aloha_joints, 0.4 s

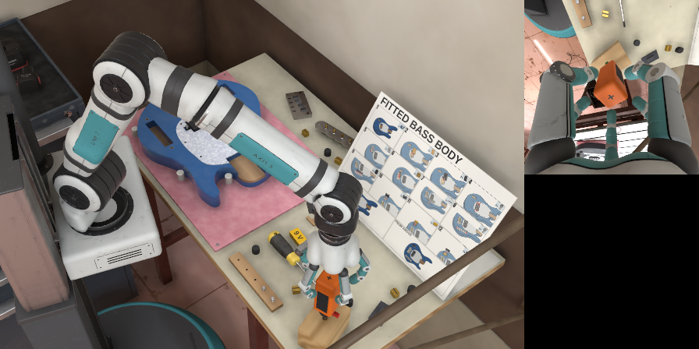R joints 40 19 102 0 59 13, 458 -333 215, 0 0 -100, 60 -80 0, 73, tips 0 -45 146, 42 -14 146, 26 36 146, -26 36 147, -43 -14 146. Torso joints 665. Base. Camera 107 -1004 1354, 21 64 -74, 94 -33 -2
[0.700, 0.337, 1.782, 0.005, 1.025, 0.225, 0.46, 0.000, -0.045, 0.146, 0.042, -0.014, 0.146, 0.026, 0.036, 0.146, -0.026, 0.036, 0.147, -0.043, -0.014, 0.146, 0.665, 0.000, 0.000, 0.000]

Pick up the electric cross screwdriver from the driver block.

[0.700, 0.432, 1.835, 0.006, 0.876, 0.222, 0.38, 0.000, -0.038, 0.146, 0.036, -0.012, 0.146, 0.023, 0.031, 0.146, -0.021, 0.029, 0.147, -0.037, -0.012, 0.146, 0.665, 0.000, 0.000, 0.000]
